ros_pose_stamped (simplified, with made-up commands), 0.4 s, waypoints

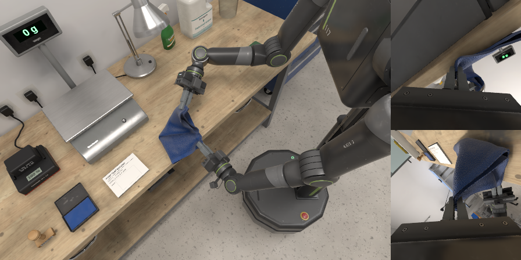R 557 -53 1035, 32 87 -37, -70 -5 -71, 5. L 498 37 898, 63 -78 -1, 58 46 68, 4. Camera 444 473 1743, 8 -51 -85, -100 -2 -8
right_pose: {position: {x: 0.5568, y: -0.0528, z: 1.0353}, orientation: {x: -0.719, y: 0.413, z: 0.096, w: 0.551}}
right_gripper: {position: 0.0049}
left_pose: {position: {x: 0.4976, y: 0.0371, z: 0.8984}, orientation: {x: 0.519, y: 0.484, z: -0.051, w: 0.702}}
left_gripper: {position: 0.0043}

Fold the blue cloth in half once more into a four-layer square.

right_pose: {position: {x: 0.5633, y: -0.0660, z: 1.0468}, orientation: {x: -0.719, y: 0.414, z: 0.097, w: 0.551}}
right_gripper: {position: 0.0040}
left_pose: {position: {x: 0.4970, y: 0.0355, z: 0.9229}, orientation: {x: 0.550, y: 0.455, z: -0.019, w: 0.700}}
left_gripper: {position: 0.0008}
